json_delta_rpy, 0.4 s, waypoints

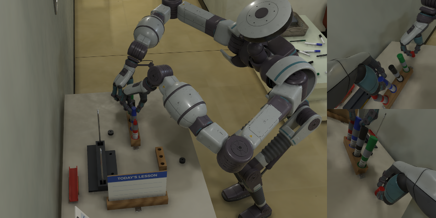R 710 -295 44, 1 0 -100, 93 36 1, 12, tips 21 41 153, 34 74 154, 8 75 154. L 744 -54 162, 1 0 -100, -77 64 -1, 12, tips 22 -43 153, 35 -75 155, 9 -76 154. Base. Camera 1306 1384 1384, -35 -70 -62, -91 41 4

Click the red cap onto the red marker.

{"right": {"position": {"x": 0.0, "y": 0.0, "z": 40.0}, "grip": 0.00, "thumb": {"thumb_x": 2.0, "thumb_y": 23.0, "thumb_z": -8.0}, "index": {"index_x": -2.0, "index_y": -11.9, "index_z": -3.9}, "middle": {"middle_x": 0.0, "middle_y": -12.0, "middle_z": -5.0}}, "left": {"position": {"x": 0.0, "y": 0.0, "z": -6.0}, "rotation": {"roll": 0.1, "pitch": 0.1, "yaw": 0.0}, "grip": 0.13, "thumb": {"thumb_x": -0.2, "thumb_y": 1.7, "thumb_z": 0.5}, "index": {"index_x": 0.0, "index_y": -1.0, "index_z": 0.0}, "middle": {"middle_x": 0.0, "middle_y": -1.0, "middle_z": 0.0}}, "base": {"forward": -0.7, "left": -0.4, "turn_left": 0.0}}
